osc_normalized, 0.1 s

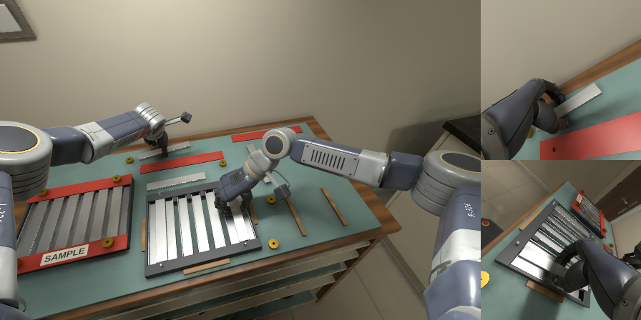R 459 -19 902, 2 -2 -100, -16 99 -2, 21, tips 14 27 124, 24 63 126, 6 64 125, -10 43 56, -22 42 51. L 731 214 887, -1 0 -100, -95 -31 0, 37, tips 14 -21 125, 23 -73 125, 6 -73 125, -10 -40 67, -21 -39 59. Base. Camera 114 -6 1457, 69 -5 -72, -8 -100 0

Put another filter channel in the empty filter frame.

[0.000, 0.002, 0.024, 0.000, 0.000, 0.000, 0.86, 0.000, 0.000, 0.000, 0.000, 0.000, 0.000, 0.000, 0.000, 0.000, 0.000, 0.000, 0.000, 0.000, 0.000, 0.000, 0.002, 0.003, -0.002, 0.000, 0.000, 0.000, 0.22, 0.000, 0.000, 0.000, 0.000, 0.000, 0.000, 0.000, 0.000, 0.000, 0.000, 0.000, 0.000, 0.000, 0.000, 0.000, 0.000, 0.000, 0.000]
